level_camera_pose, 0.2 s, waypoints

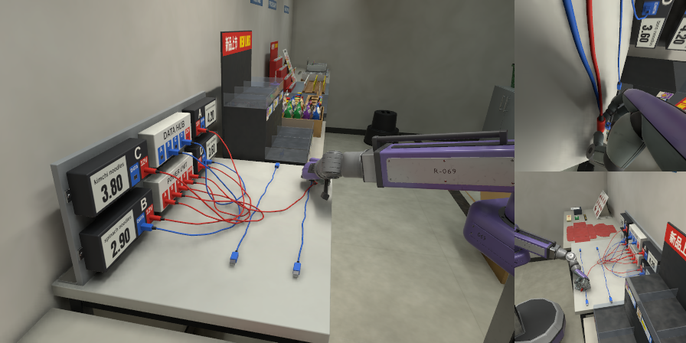R 228 500 1107, 48 60 64, -81 4 58, 3, tips 18 32 103, 18 63 104, 6 36 87, -9 32 78, -19 32 70. Base. Camera 1354, 1 39 92, 100 -2 0
R557625527548560564419504558003t500500500i500500500m500500500r500500500l500500500 B500500500

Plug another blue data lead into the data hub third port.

R557625527548560564419504558002t500501500i500499500m500500501l501500501
